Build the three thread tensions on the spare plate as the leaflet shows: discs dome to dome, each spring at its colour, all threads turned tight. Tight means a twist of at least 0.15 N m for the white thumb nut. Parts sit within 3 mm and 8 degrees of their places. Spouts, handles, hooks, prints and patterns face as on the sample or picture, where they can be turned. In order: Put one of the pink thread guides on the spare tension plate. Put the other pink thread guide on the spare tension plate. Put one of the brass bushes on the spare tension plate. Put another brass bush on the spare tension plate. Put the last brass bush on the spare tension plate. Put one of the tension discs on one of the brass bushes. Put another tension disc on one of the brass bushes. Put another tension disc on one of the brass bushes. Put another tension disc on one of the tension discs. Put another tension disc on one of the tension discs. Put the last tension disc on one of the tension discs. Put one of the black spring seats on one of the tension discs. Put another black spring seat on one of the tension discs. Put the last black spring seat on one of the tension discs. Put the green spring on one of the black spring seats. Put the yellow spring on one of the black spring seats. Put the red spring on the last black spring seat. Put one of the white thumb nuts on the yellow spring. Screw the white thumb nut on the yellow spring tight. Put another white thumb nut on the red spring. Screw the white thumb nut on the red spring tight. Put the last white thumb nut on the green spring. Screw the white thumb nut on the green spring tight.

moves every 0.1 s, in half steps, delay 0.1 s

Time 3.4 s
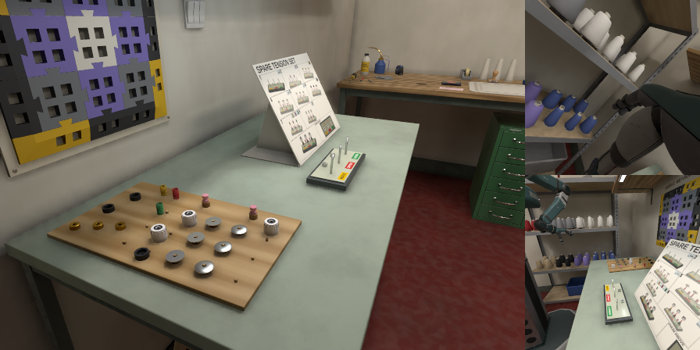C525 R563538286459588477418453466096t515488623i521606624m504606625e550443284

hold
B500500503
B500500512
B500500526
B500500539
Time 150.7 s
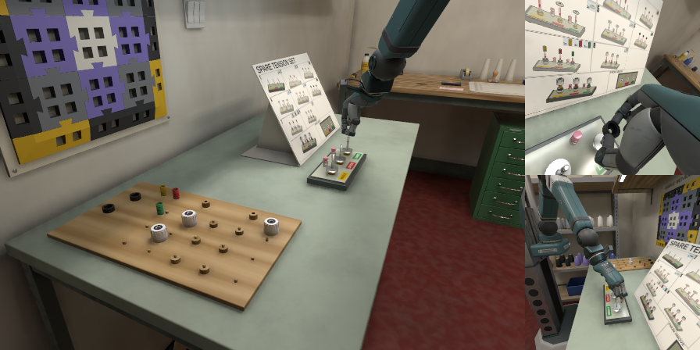C525 R560574476487599499499501600010t518529606i518563608m507544564e582459387

hold
hold
hold
R503506499500500500500
R504514497
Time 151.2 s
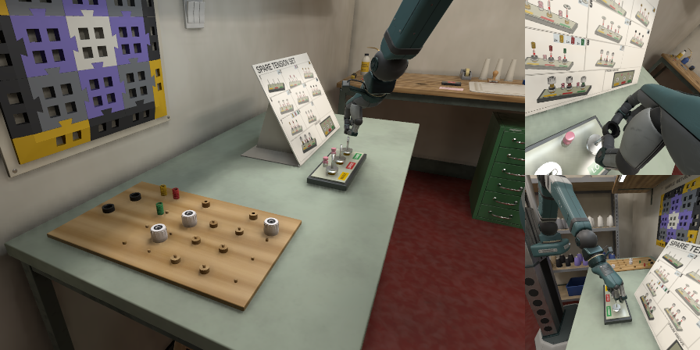C525 R560574477487599500499500600010t517529607i518563608m507544564e583459388

R504520497
R501524498
R500534500
R500544500
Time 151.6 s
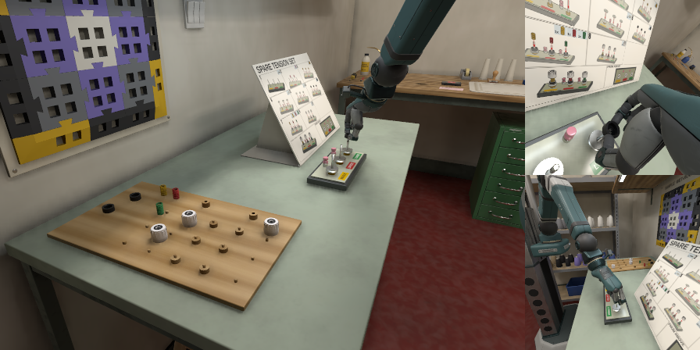C525 R561578476487599500499500600010t517529607i518563608m507544564e582462390

R500540500
R500528500
Rt500501500i500499500
R501504498t500499500i500501500
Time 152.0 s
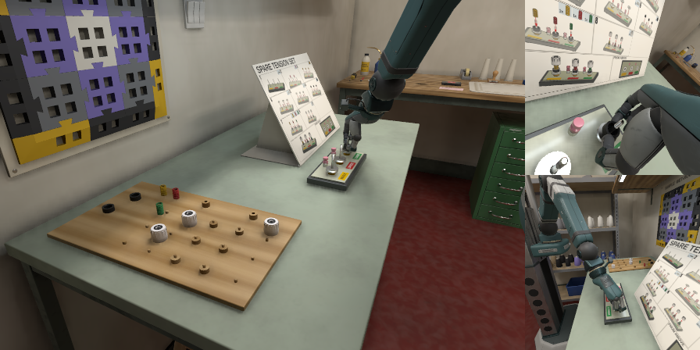C525 R561586477487599500499500600010t517529607i518563608m507544564e582466392

Rt500496500i500503500
Rt499495501i499504500
hold
Rt500497500
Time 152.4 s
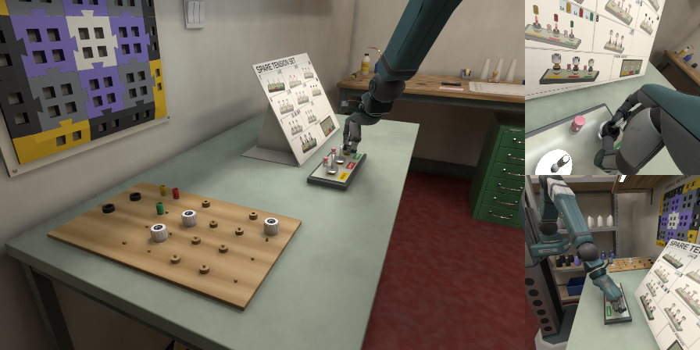C525 R561586476487599500499500600016t517525607i517567608m507544564e582466392

Rt500500499i500502499m500499504
Rm500500506
Rm500499507
Rm500500506
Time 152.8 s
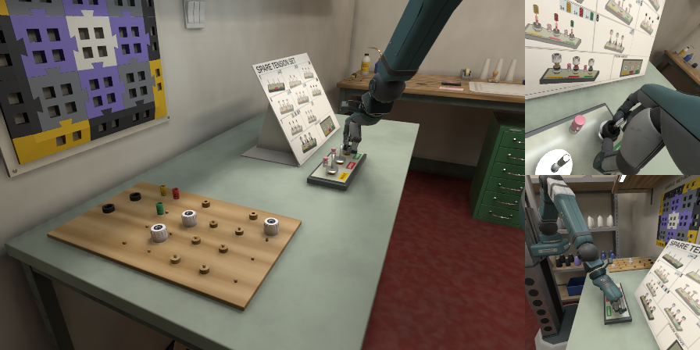C525 R561586476487599500499500600017t517524607i517569607m507544569e582467392

hold
hold
R500482500
R498462499t500499500i500501500
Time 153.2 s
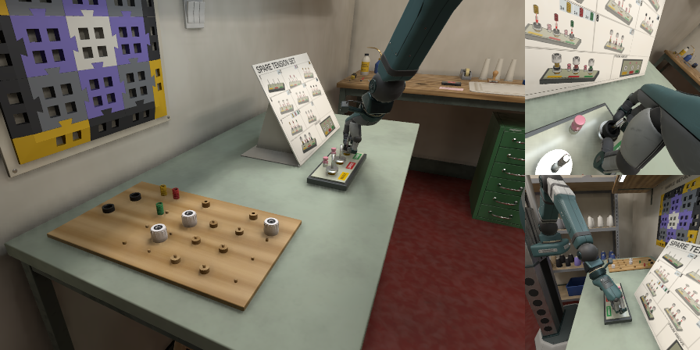C525 R561586476487599500499500600017t517524606i517569607m507544574e582466392

R492432494500498500500m500500501
R482418484500496500500
R455438461500492500500
R428474435499486502500
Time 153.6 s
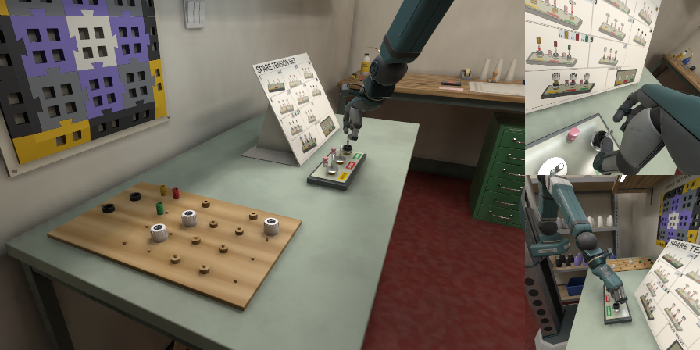C525 R558572474487599500498500600018t517524606i517570607m507544574e581456384

R410496426499484502500
R405500428499482502500
R403500431498482504500
R399502434498482504500
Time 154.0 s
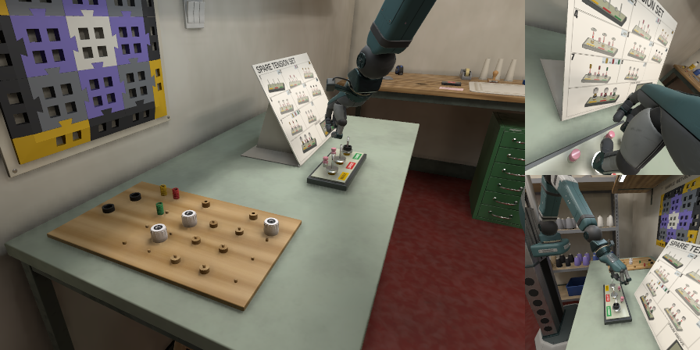C525 R541570459486599498485500599018t517524606i517570607m507544574e573451378

R395502438498482504500
R392502443500482504500
R389502449500482504500
R387504452498482504500
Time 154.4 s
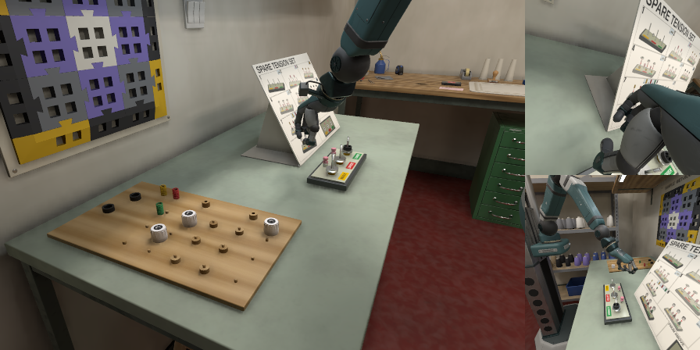C525 R519571447484599496473500596018t517524606i517570607m507544574e564451374

R385504456498484504500
R387504457497484505500
R386502459497484505500
R386502459498484504500
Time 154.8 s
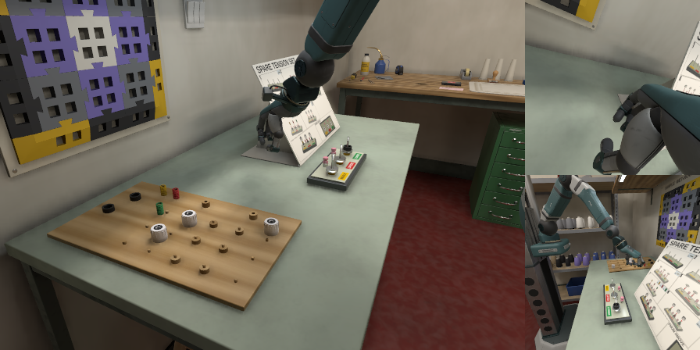C525 R496571438482598492461500592018t517524606i517570607m507544574e554455371

R386502459500486504500
R386504459499486506500
R386502459497486505500
R386504459498488504500
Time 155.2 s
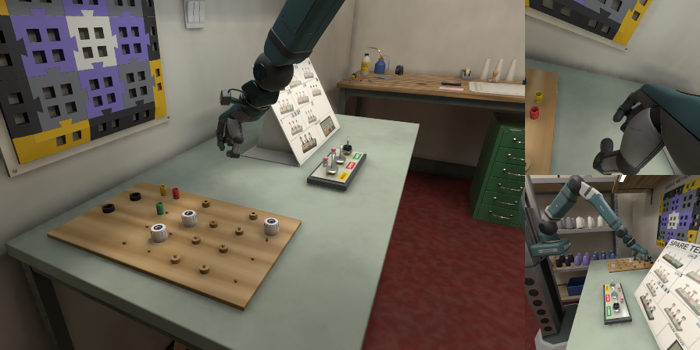C525 R473572430480597489451500587018t517524606i517570607m507544574e544461368

R388504459498488504500
R388504459498488504500
R388504459500488504500
R392512461500488504500
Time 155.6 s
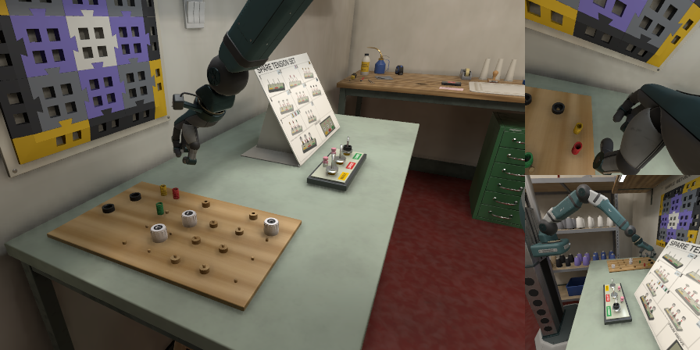C525 R449573421480597485444501583018t517524606i517570607m507544574e534471365

R408536465498490504500
R426560473498494504500
R456562484
R483548493501498503500
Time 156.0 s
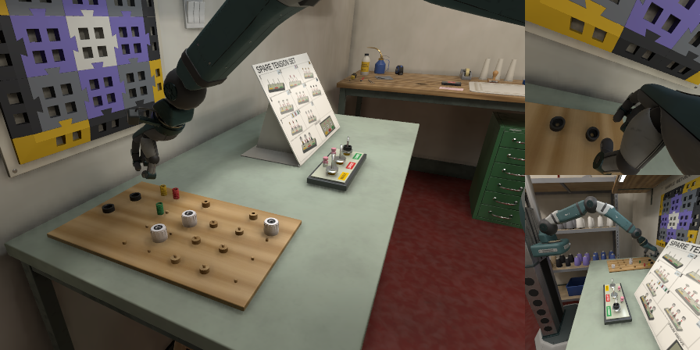C525 R431582415479596483439501579018t517524606i517570607m507544574e525486364

R498524499
hold
R500502500
hold
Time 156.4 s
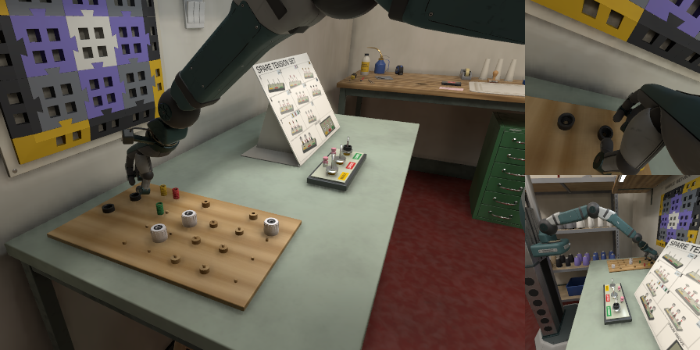C525 R430586414478596483438500579018t517524606i517570607m507544574e525488364

hold
R496506503
R493516505
R490526506
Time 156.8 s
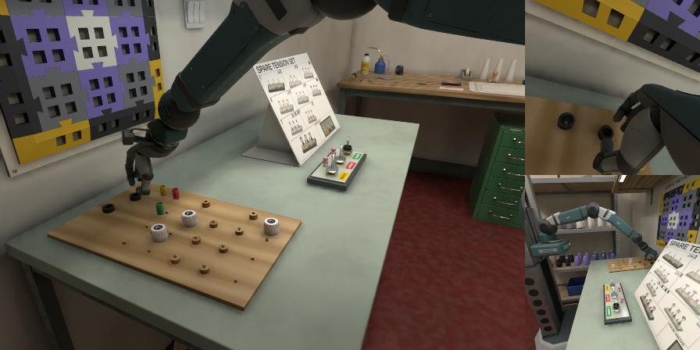C525 R430587415478596483438500579018t517524606i517570607m507544574e524491364

R493528505
R496524503
R499518502500500500500
R499510502
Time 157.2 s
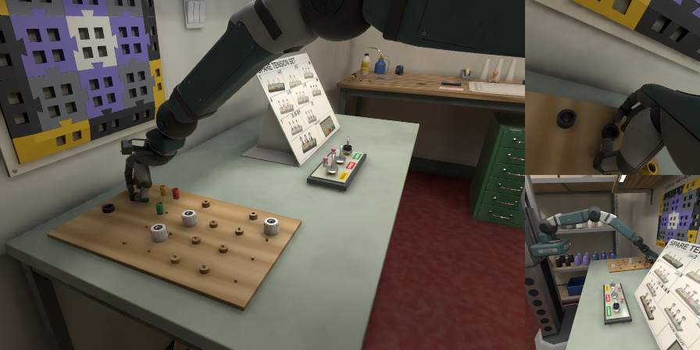C525 R428592415479596483438500579018t517524606i517570607m507544574e523496365

hold
R500504500
Rt500505500i500495500
hold
